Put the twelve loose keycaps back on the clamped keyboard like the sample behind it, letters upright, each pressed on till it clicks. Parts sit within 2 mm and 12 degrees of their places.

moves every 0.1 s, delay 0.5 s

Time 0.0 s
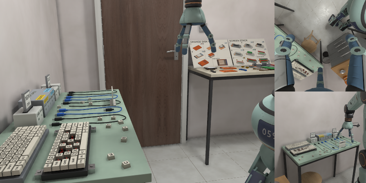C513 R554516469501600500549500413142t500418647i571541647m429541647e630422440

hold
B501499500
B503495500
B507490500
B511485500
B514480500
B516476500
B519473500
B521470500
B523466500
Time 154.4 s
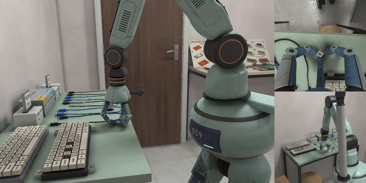C513 R484582451500600500469500405019t500483632i515509633m485509633e521440446

Rt500501499i497499499m503499498
R500499499
R499493496500501500500
R496486490500504500500
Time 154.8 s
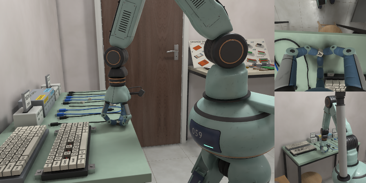C513 R483582451500600500469499405016t500484632i515508633m487507633e521440446

R491483475500511500500
R486482460500518499500
R482483450500522499500
R480485445500524500500
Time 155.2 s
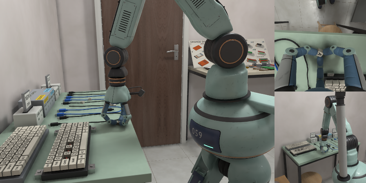C513 R483581451500600500469500405016t500484632i514508632m487507633e521440446

R479488443499525500500
R479491443499526500500
R478494442499527500500i498498498
R479496443499526500500
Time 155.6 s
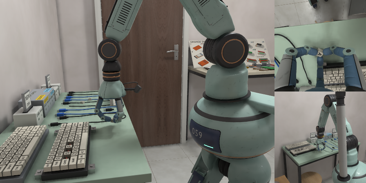C513 R479574439500600500451500413016t500484632i514508633m487507633e525438442

R479499443499526500500
R480502445499525500500
R482504452499522500500
R486505461499517500500
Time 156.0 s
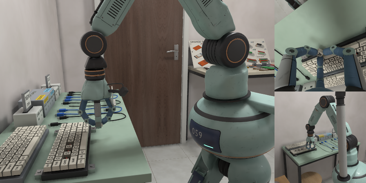C513 R469569414500600501422501437016t500484632i514508633m487507633e524440432

R490506473499512500500i497500498
R494506483499508501500
R497503492499504501500
R499501498i497499499
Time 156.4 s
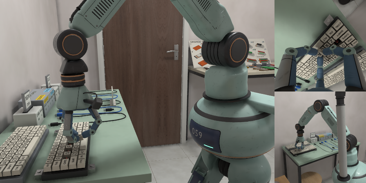C513 R459569391500600501405501470016t500484632i515507632m487507633e519449421

hold
hold
hold
R499503501
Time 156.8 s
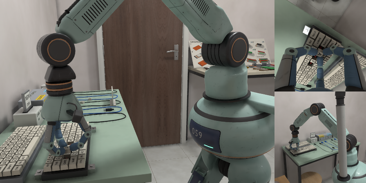C513 R455571380500600501401500486016t500484632i515508632m487507633e515456415

R498506501500501500500
R498507501
R499507500
R500505500
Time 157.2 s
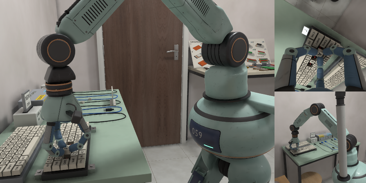C513 R455571380500600500401500486016t500484632i515508632m487507633e515456414

R500504500i498499499m502499499
Rt500501500i499500500m501500500
Rt500499500i501501500m499501500
Rt500498500i502501500m498501500
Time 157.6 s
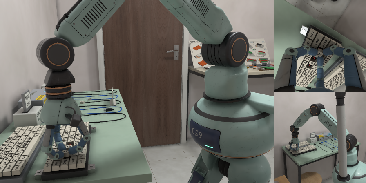C513 R454574380500600500401500487016t500484632i515508632m487507633e514457414

Rt500498500
hold
hold
hold
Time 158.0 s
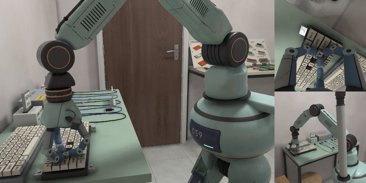C513 R454575380500600500401500487016t500484632i515508632m487507632e513458414

Rm499501501
Rt500499500
hold
Rm498501501
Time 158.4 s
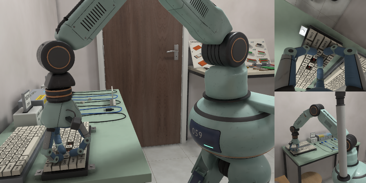C513 R454575380500600500401500487020t500481632i517509632m486508632e513458414

hold
R501500500t500505501i496498501m503498501
R502498500i496498500
R503496499t500505500i495498500m504498500
Rt500505500i495498500m505497500
Rt500504500i500500499m505497500
R500500500t500504500i501501500m505497500
Rt500505500i502501500m505497499
Rt500505500m504498499
R500502500t500505500
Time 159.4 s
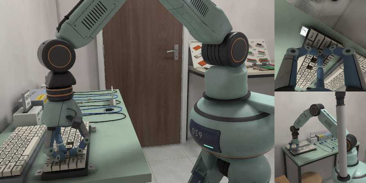C513 R455574380500600500401500487013t500486633i513507633m488507633e514457414

R500505500t500502498i497498498m504497497
R500507500t500502498i496497499m504496497
R500510500t500505495i491495495m509493493
R500513500t500513490i483490487m517488484
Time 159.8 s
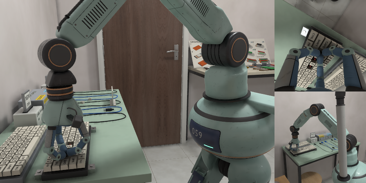C513 R455574380500600500401500487005t500491633i512507632m494504633e514457414

R500516500t500519484i477487477m524484473
R501517499t500519485i477488477m525484473
hold
Ri478488478
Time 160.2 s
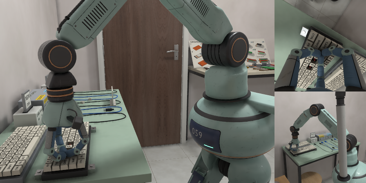C513 R455575380500600500401500487001t500493632i511506632m495505632e514457414

hold
Rt500501503i498500503m500498503
R501515499t500490503i505504503m491503503
R501508499t500484503i511507503m483507503
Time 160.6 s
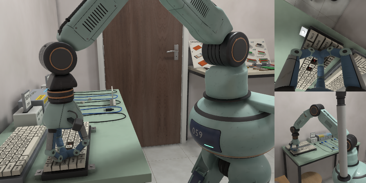C513 R455576380499600500401499487000t500495629i508504629m496504630e513458414

R500499503m481509503
R497488519500501499500t500485505i512507505m481509504
R493481537500502500500t500490503i508505503m486507503
R490482552500503500500t500498501i502501501m499501501
R489489561500504500500t500502500i499500500m505498500
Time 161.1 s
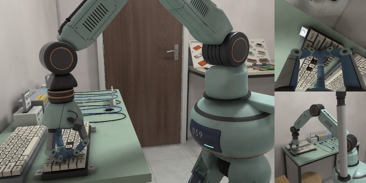C513 R455576380499600500401499487000t500494629i508504629m496504630e513458414

R488493565500504500500
R488494565501504500500t500502499
R488495565501504500500
R488496564501505500500
